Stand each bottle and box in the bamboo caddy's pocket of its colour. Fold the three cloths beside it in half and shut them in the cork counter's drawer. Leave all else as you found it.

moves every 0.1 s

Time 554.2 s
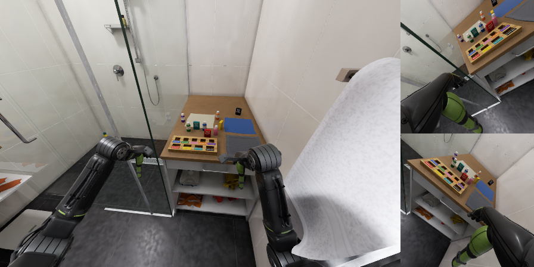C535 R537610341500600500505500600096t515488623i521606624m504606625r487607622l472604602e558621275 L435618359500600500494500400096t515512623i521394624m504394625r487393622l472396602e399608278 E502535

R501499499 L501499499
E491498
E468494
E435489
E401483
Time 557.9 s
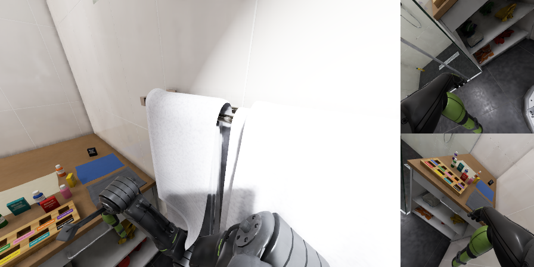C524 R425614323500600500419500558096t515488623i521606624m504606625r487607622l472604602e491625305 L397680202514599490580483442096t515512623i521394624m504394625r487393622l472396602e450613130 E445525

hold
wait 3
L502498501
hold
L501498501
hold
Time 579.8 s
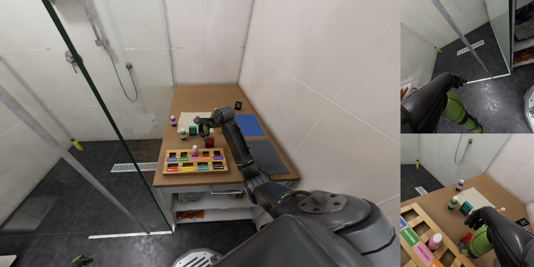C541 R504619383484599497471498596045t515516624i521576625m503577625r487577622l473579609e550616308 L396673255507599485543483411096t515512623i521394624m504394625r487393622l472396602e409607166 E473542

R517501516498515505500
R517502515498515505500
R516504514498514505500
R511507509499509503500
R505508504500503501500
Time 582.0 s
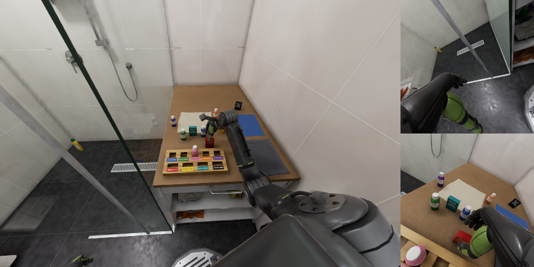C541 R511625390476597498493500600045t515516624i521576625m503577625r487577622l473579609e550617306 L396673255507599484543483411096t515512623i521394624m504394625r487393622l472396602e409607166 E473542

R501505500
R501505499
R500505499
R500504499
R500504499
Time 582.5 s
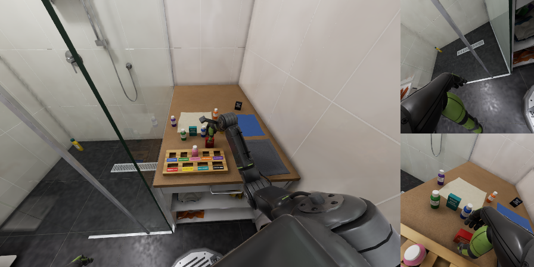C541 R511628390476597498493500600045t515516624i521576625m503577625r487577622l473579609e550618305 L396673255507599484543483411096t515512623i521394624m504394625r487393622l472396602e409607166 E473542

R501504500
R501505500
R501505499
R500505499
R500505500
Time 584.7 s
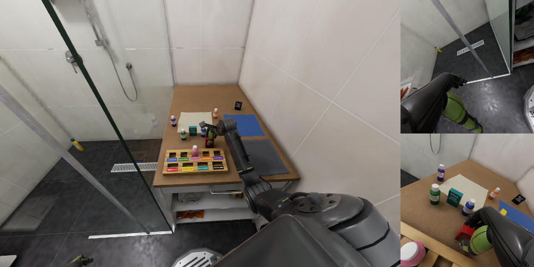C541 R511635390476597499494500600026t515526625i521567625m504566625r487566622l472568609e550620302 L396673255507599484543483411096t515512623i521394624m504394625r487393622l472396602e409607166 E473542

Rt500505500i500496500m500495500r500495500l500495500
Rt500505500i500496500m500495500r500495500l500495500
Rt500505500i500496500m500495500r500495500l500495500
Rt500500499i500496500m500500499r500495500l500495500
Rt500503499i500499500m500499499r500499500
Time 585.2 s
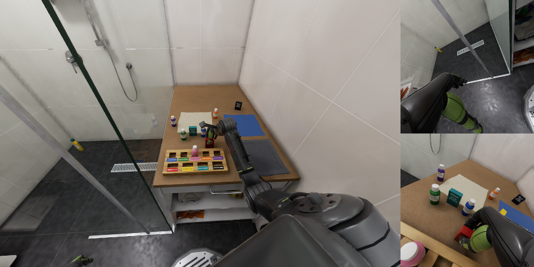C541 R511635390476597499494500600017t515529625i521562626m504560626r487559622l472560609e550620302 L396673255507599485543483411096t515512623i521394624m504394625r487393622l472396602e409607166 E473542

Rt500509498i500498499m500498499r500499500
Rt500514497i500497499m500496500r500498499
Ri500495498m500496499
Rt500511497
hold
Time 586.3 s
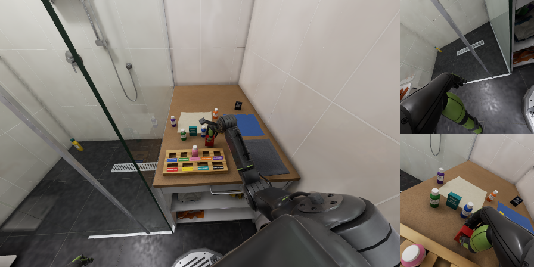C541 R511629390476597499494500600015t516531625i521562625m504560625r487558622l472558609e550619304 L396673255507599484543483411096t515512623i521394624m504394625r487393622l472396602e409607166 E473542

R501459499
R500456499
R497459498
R491469492500499500500
R483479485
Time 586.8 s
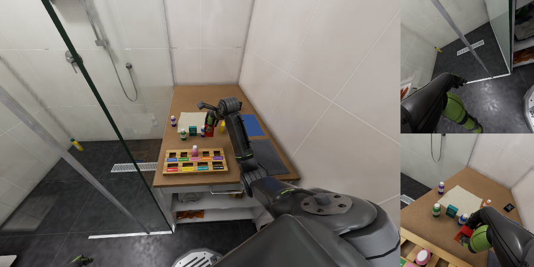C542 R508609388476597499494500600015t516531625i521562625m504560625r487558622l472558609e547612312 L396673255507599484543483411096t515512623i521394624m504394625r487393622l472396602e409607166 E473542

R475489478500498500500
R470495474
R468499472500498500500
R468499472499497501500
R468499472t498511497m500496498e492503496
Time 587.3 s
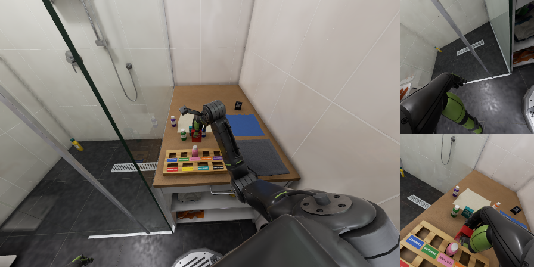C541 R491607374476597497490500599015t516531625i521562625m504560625r487558622l472558609e539615309 L397673255507599484543483411096t515512623i521394624m504394625r487393622l472396602e409607166 E473542

R468499472500498500500e496501498
R468499472500498500500e497499501
R468499472500498500500e497497504
R469500473500498500500e496496504
R471502474499497501500e495496503
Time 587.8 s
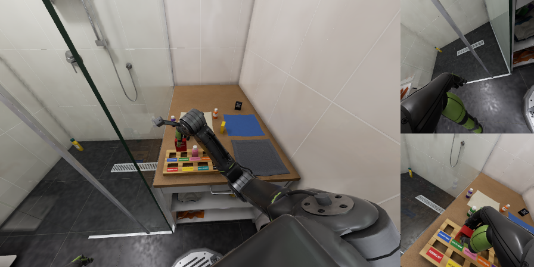C541 R472608359476597497486500599015t516531625i521562625m504560625r487558622l472558609e537614310 L397673255507599484543483411096t515512623i521394624m504394625r487393622l472396602e409607166 E473542

R475510479e498500500
R480520484500499500500e499506494
R485531490e502511487
R489536494
R493531496
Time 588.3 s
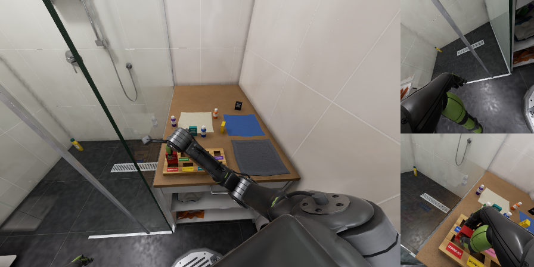C541 R462622353477597496485500599015t516531625i521562625m504560625r487558622l472558609e537617306 L397673255507599485543483411096t515512623i521394624m504394625r487393622l472396602e409607166 E473542

R497520498
R499510499
hold
hold
hold
Rt497510497m501495498r501498499
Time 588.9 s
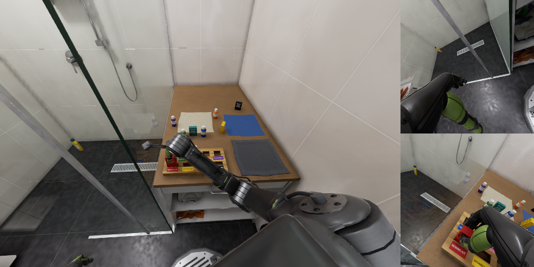C541 R461626352476597496485500599015t515531625i521562625m504560625r487558622l472558609e538619303 L397673255507599485543483411096t515512623i521394624m504394625r487393622l472396602e409607166 E473542

R502499500
hold
R502499500
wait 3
R502500501
R502501501
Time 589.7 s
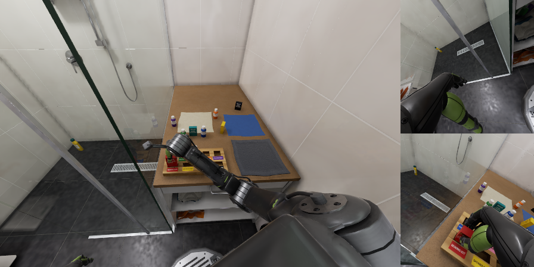C541 R462626353476597496485500599016t515530625i521561625m504560625r488558622l472558609e538619303 L397673255507599485543483411096t515512623i521394624m504394625r487393622l472396602e409607166 E473542

R502503501
R501503500
R501503500
R501503499
R501503500t499511497i499496499r500499499
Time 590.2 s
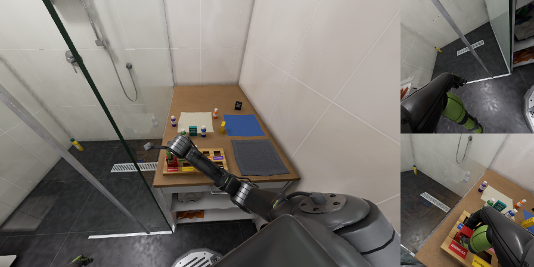C541 R462629353476597496485500599016t515530625i521561625m504560625r488558622l472558609e539620303 L397673255507599485543483411096t515512623i521394624m504394625r487393622l472396602e409607166 E473542

R501503500
R501503500
R502503500
R502503500
R501503500
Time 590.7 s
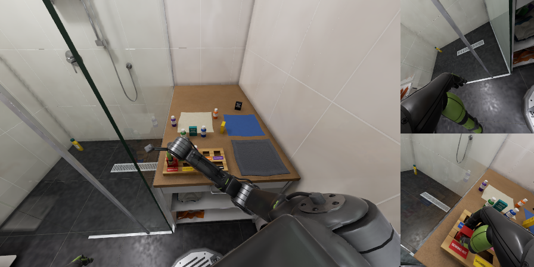C541 R462631353476597496485500599016t515530625i520562625m504560625r488559621l472558609e539620302 L397673255507599485543483411096t515512623i521394624m504394625r487393622l472396602e409607166 E473542

R501503500
R501503499
R501503499
R501503500
R501503500
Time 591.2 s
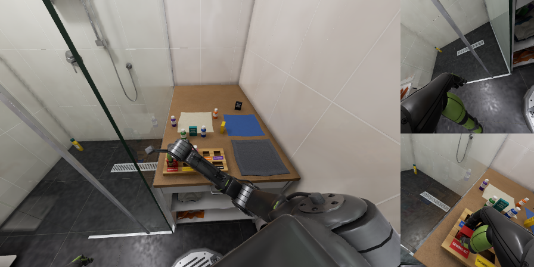C541 R462633353476597496485500599016t515530625i520562625m504560625r488559621l472558609e540621301 L397673255507599485543483411096t515512623i521394624m504394625r487393622l472396602e409607166 E473542

R501503500
R501499500
Rr500500501
hold
hold
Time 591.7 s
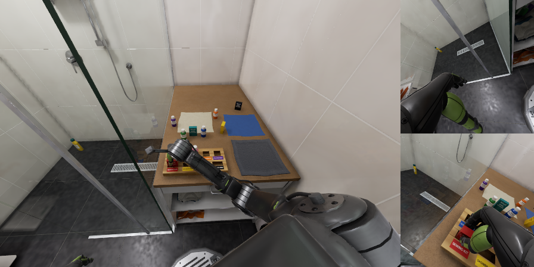C541 R462633353476597496485500599015t515530625i520561625m504560625r487559622l472558609e540621301 L397673255507599485543483411096t515512623i521394624m504394625r487393622l472396602e409607166 E473542

Rr500498499
hold
Rt500510497r500498499
Rt500505499i500498500m500498499r500499500
Rt500499500i500501500m500501500r500501500
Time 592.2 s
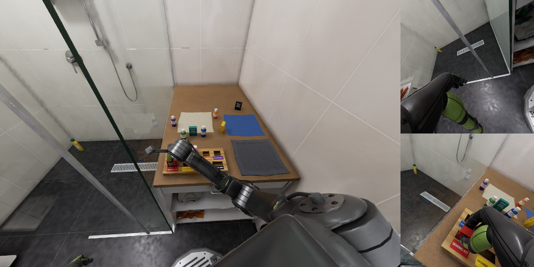C541 R462633353476597496485500599016t515530625i520562625m504560625r487559622l472558609e540621301 L397673255507599485543483411096t515512623i521394624m504394625r487393622l472396602e409607166 E473542

Rt500498500i500502500m500503500r500503500l500503500
Rt500496500i500504500m500504500r500505500l500505500
Rt500490499i500512500m500512500r500515500l500512500
Rt500485499i500515500m500517500l500518500
Rt500489500r501510500l500515500
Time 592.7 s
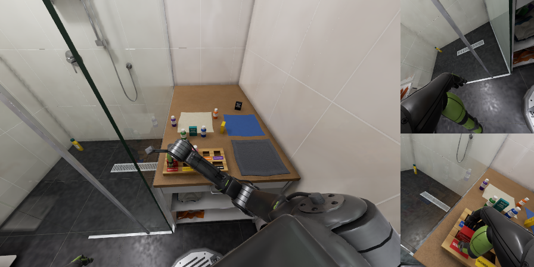C541 R462633353476597496485500599044t515517624i520576625m504576625r487573622l472574610e540621301 L397673255507599485543483411096t515512623i521394624m504394625r487393622l472396602e409607166 E473542

Rr500508500l501511500
Ri501502500
hold
hold
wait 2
R502489500
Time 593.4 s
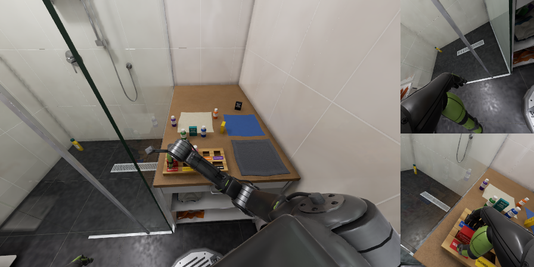C541 R462633353476597496485500599051t515514625i521579625m504580625r487580622l473582610e540621301 L397673255507599485543483411096t515512623i521394624m504394625r487393622l472396602e409607166 E473542

R502478500
R501467500e495488518
R502462501e497482525
R507467508500499499500e500482523
R513477517500498498500
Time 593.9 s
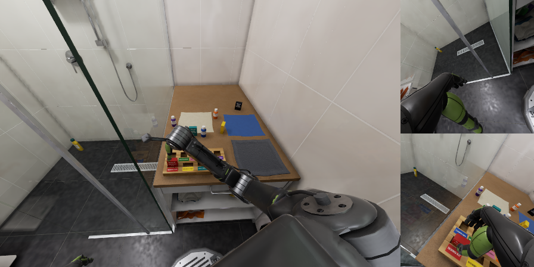C541 R463617354477597497484500599051t515514625i521579625m504580625r487580622l473582610e538614310 L397673255507599485543483411096t515512623i521394624m504394625r487393622l472396602e409607166 E473542

R519488526501497497500
R523496532501496496500
R525500535501496496500
R526500535502496496500
R526500534502496496500
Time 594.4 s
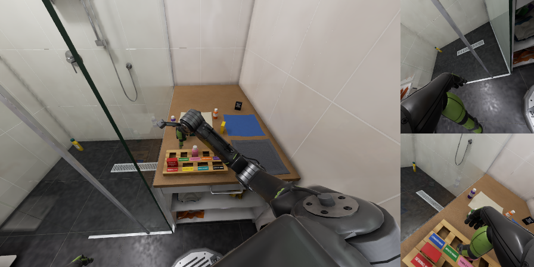C541 R475615371484599497477500597051t515514625i521579625m504580625r487580622l473582610e545608317 L397673255507599485543483411096t515512623i521394624m504394625r487393622l472396602e409607166 E473542

R525499535501496496500
R525499535501496496500
R524499534502496496500
R525500534502496496500
R525499534502496496500
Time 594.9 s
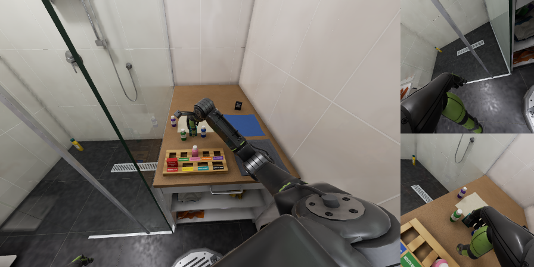C542 R489615390492600498470500595051t515514625i521579625m504580625r487580622l473582610e552601322 L397673255507599484543483411096t515512623i521394624m504394625r487393622l472396602e409607166 E473542

R525499534502496496500
R524500534502496496500
R522503533501497497500
R520507531501498498500
R514510523
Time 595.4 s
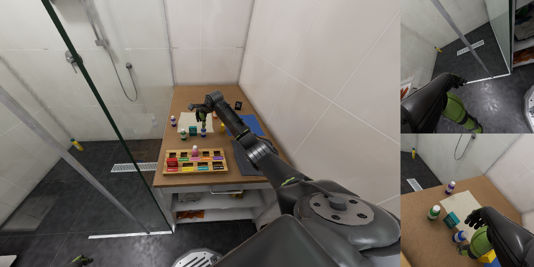C542 R502617409499600499463501593051t515514625i521579625m504580625r487580622l473582610e552593328 L396673255507599484543483411096t515512623i521394624m504394625r487393622l472396602e409607166 E473542

R508510515
R503506507
hold
hold
hold
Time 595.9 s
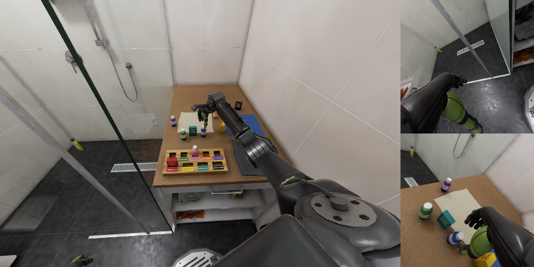C542 R504620413499600500463500593051t515514625i521579625m504580625r487580622l473582610e552592328 L397673255507599485543483411096t515512623i521394624m504394625r487393622l472396602e409607166 E473542

hold
hold
hold
R500499498
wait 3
R501500500
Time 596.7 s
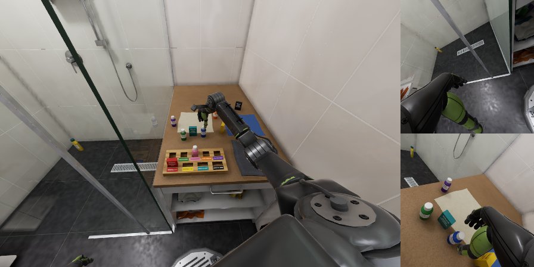C542 R504620413499600500463500593051t515514625i521579625m504580625r487580622l473582610e552592328 L397673255507599484543483411096t515512623i521394624m504394625r487393622l472396602e409607166 E473542

R500502500
R500504499500499499500
R500505499
R501504499
R501504499
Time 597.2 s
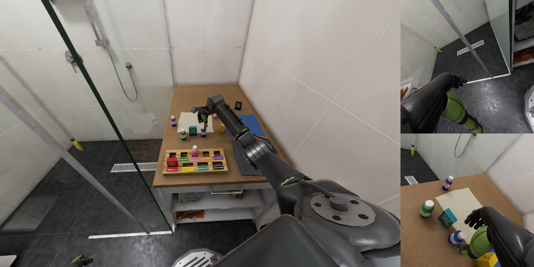C542 R504623413500600499463501593051t515514625i521579625m504580625r487580622l473582610e551593328 L397673255507599484543483411096t515512623i521394624m504394625r487393622l472396602e409607166 E473542

R501504499
R500505499
R500505499
R500505499
R500504499
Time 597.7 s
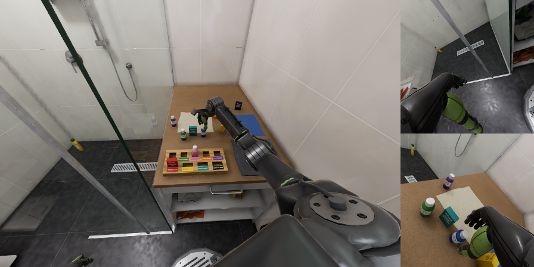C542 R504626413500600499463501593051t515514625i521579625m504580625r487580622l473582610e551594327 L397673255507599484543483411096t515512623i521394624m504394625r487393622l472396602e409607166 E473542

R501504499
R501505499
R500505500
R500504500
R501504499
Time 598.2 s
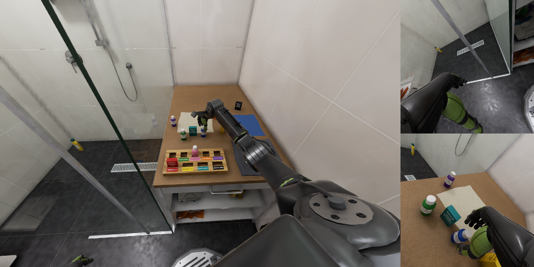C542 R504629413500600500463500593051t515514625i521579625m504580625r487580622l473582610e551595327 L397673255507599484543483411096t515512623i521394624m504394625r487393622l472396602e409607166 E473542

R501504499
R501504499
R500504499
R500505499
R500505499501500500500
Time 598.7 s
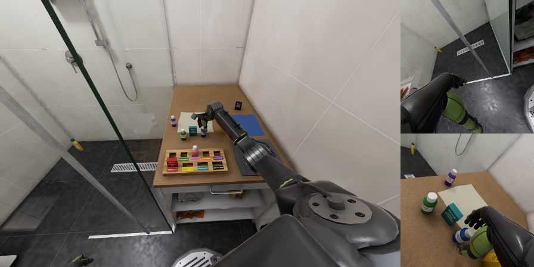C542 R504633413500600500463500593051t515514625i521579625m504580625r487580622l473582610e551596326 L397673255507599484543483411096t515512623i521394624m504394625r487393622l472396602e409607166 E473542

R501505499
R501504500
R501504500
R500502499
hold
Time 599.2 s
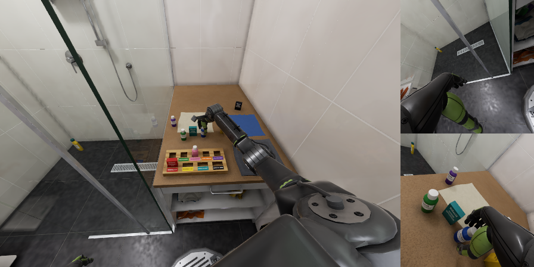C542 R504635413500600500463500593051t515514625i521579625m504580625r487580622l473582610e551597325 L397673255507599484543483411096t515512623i521394624m504394625r487393622l472396602e409607166 E473542

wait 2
Rt500506500i500495500m500495500r500495500l500497500
hold
Rt500506500i500495500m500495500r500495500l500497500
Rt500505500i500495500m500495500r500494500l500497500
Rt500504500i500495500m500495500r500494500l500497500
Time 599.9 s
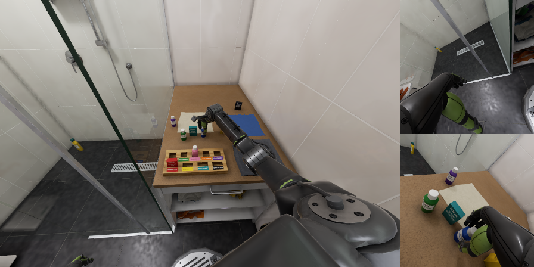C542 R504635413500600500463500593039t515520625i521574625m504574625r487574622l473578610e551597325 L397673255507599484543483411096t515512623i521394624m504394625r487393622l472396602e409607166 E473542

Rt500504500i500495500m500495500r500494500l500497500
Rt500505500i500495500m500495500r500494500l500497500
Rt500505500i500495500m500495500r500494500l500497500
Rt499500500i500495500m499500500r500494500l500496500
Ri500495500m500501500r500494500l500496500
